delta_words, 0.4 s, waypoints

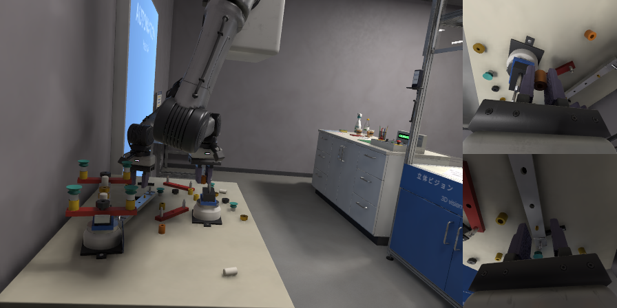R -295 351 1195, 0 100 0, -99 0 12, 33. L -62 279 1066, 0 100 0, -96 0 -28, 19. Base. Camera 439, 2 18 98, 100 -10 0

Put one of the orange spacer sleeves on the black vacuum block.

R left 36 up 11 away 1 cw 1 L right 22 up 25 away 54 tipaway 0 close 19
